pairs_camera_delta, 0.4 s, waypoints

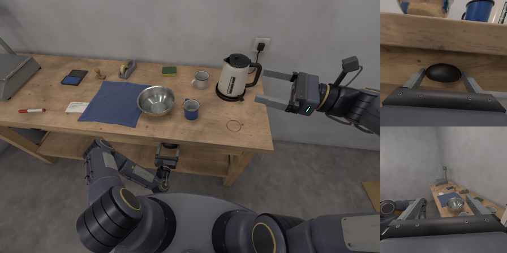R 199 -113 443, -91 -30 29, 42 -72 55, 110. L -116 114 932, 12 -77 62, 99 10 -7, 92. Camera 883, 0 -56 -83

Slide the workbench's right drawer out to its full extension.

R: position x=+0 y=+0 z=-1 rotation rx=+0.1 ry=+0.0 rz=+0.0 | L: position x=-21 y=+137 z=-93 rotation rx=-0.3 ry=-0.2 rz=-0.3 grip=-10
